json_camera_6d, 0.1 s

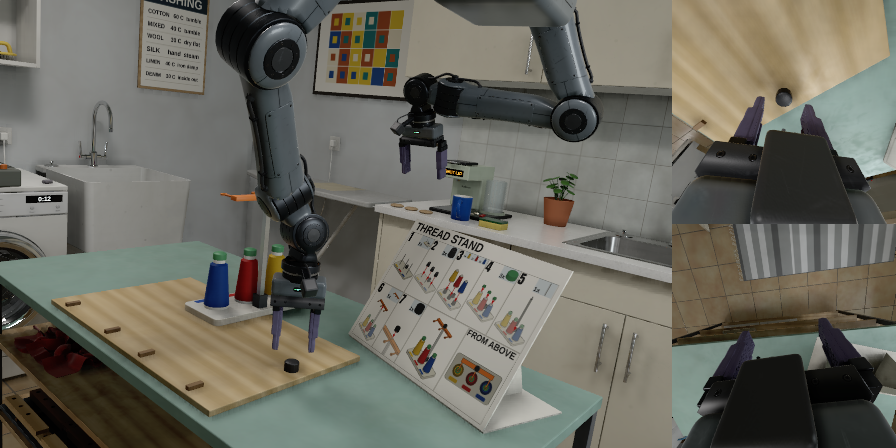R 225 -137 1490, 9 91 40, 77 19 -60, 94. L -77 214 1050, -10 98 19, 99 9 6, 54. Base. Camera 1280, 10 -98 -19
{"right": {"position": [0.225, -0.137, 1.490], "rotation": [0.627, -0.366, 0.688, 0.774, 0.193, -0.603], "gripper": 0.094}, "left": {"position": [-0.077, 0.214, 1.050], "rotation": [-0.040, -0.191, 0.981, 0.994, 0.093, 0.059], "gripper": 0.054}, "base": [0.000, 0.000, 0.000]}

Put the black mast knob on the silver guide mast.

{"right": {"position": [0.225, -0.137, 1.490], "rotation": [0.627, -0.366, 0.688, 0.774, 0.193, -0.603], "gripper": 0.094}, "left": {"position": [-0.078, 0.225, 1.053], "rotation": [-0.040, -0.191, 0.981, 0.994, 0.093, 0.058], "gripper": 0.054}, "base": [0.000, 0.000, 0.000]}
